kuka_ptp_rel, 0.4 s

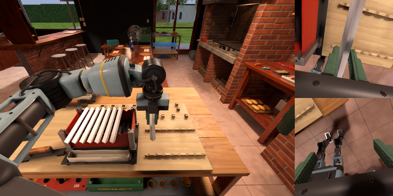R joints -12 137 42 113 -46 83 -133, 350 -253 334, 0 0 -100, 0 -100 0, 110. L joints 102 29 -84 99 -87 97 -93, 448 110 172, 0 0 -100, 30 -95 1, 19. Torso joints 512. Base. Head 17 34. Camera 105 26 525, 79 24 -57, 29 -96 0

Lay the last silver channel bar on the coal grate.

L: PTP_REL {A1 1.65, A2 13.86, A3 3.22, A4 9.02, A5 3.45, A6 3.74, A7 -4.24}
L: GRIP(0.1)
